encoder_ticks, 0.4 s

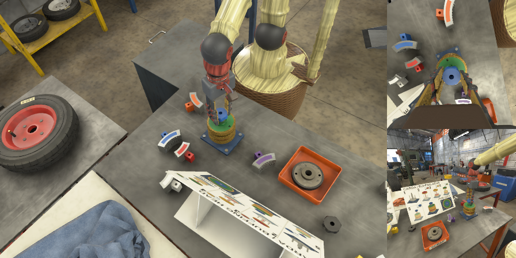R joints -9 -8 23 100 0 64 120, 489 75 149, 0 0 -100, -94 35 -1, 42. Torso joints 32. Camera 961 457 935, -38 -44 -81, -62 77 -12
1943,1960,2309,3189,2047,2776,3414,42,32

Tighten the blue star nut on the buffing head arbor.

1944,1952,2311,3196,2046,2768,3890,57,32
